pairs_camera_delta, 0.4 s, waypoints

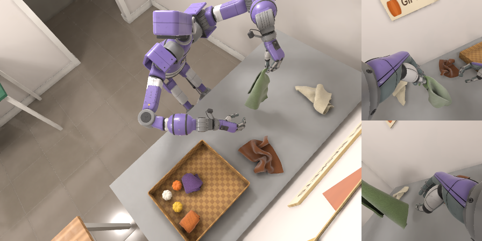R 322 -16 1203, 71 -45 54, 69 58 -42, 27, tips 15 26 124, 21 68 125, 4 68 125, -12 68 122. L 414 -245 1057, 0 57 82, -64 -63 44, 0, tips 14 -41 126, 19 -54 127, 4 -53 127, -12 -47 122. Base. Camera 1311, -19 -41 -89

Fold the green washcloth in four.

R: position x=+0 y=+0 z=+0 thumb thumb_x=+0 thumb_y=+0 thumb_z=+0 index index_x=+0 index_y=+1 index_z=+0 middle middle_x=+0 middle_y=+0 middle_z=+0 ring ring_x=+0 ring_y=+0 ring_z=+0 | L: position x=+0 y=+0 z=+0 thumb thumb_x=+4 thumb_y=-30 thumb_z=-11 index index_x=+0 index_y=+17 index_z=-7 middle middle_x=+1 middle_y=+10 middle_z=-5 ring ring_x=+0 ring_y=+0 ring_z=+0 | base forward=+0 left=+0 turn_left=+0.0
